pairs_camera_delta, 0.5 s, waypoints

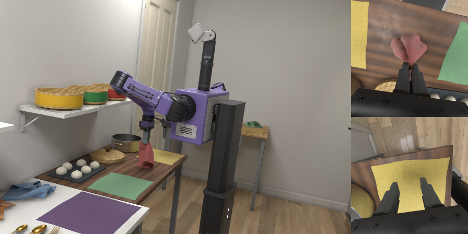R -51 138 2239, -11 98 18, 95 16 -28, 45. L -169 139 1870, -11 98 18, -30 14 -94, 8. Base. Camera 1457, 11 -98 -18

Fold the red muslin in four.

R: position x=+0 y=+0 z=+0 | L: position x=+40 y=+65 z=-4 rotation rx=+0.1 ry=+0.0 rz=-0.1 grip=-3
